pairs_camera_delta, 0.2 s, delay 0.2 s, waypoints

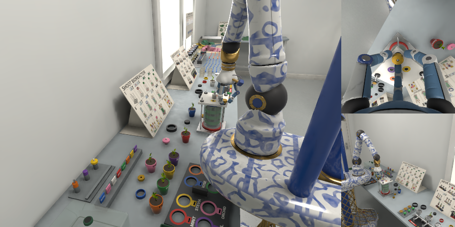R 250 -63 941, 2 87 49, -99 -4 12, 31, tips 0 -24 147, 21 12 147, -21 12 146. Base. Camera 602, -2 -88 -48

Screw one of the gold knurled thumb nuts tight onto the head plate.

position x=+0 y=+0 z=+0 rotation rx=-1.1 ry=-46.8 rz=-25.7 grip=-8 thumb thumb_x=+0 thumb_y=+5 thumb_z=+0 index index_x=-4 index_y=-2 index_z=+0 middle middle_x=+4 middle_y=-2 middle_z=+0 | base forward=+0 left=+0 turn_left=+0.0
